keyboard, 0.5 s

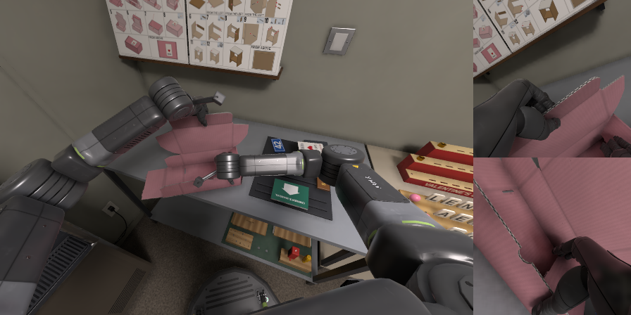R -39 533 413, 22 96 18, -45 -6 89, 96, tips 15 -7 124, 21 103 125, 4 107 125, -12 108 121, -28 104 102. L -110 328 481, 11 96 25, 4 25 -97, 0, tips 15 -40 124, 21 -53 124, 4 -52 124, -12 -50 122, -27 -50 108. Base. Head -12 44. Camera 1381, 1 73 68, 100 -1 0

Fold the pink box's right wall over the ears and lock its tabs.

R> d5 f8 k4 e1 j6 x1 index 0 -3 1
